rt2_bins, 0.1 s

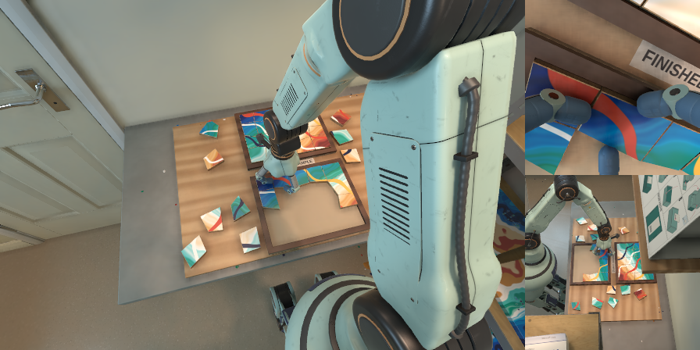R 360 64 33, -2 -1 -100, -7 -100 1, 44, tips 0 -27 133, 29 13 135, -29 13 136. Base. Camera 37 195 685, 47 -11 -87, -23 -97 0

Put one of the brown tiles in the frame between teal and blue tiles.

0 128 128 128 128 128 128 167 128 126 129 131 130 129 125 130 129 128 128 128
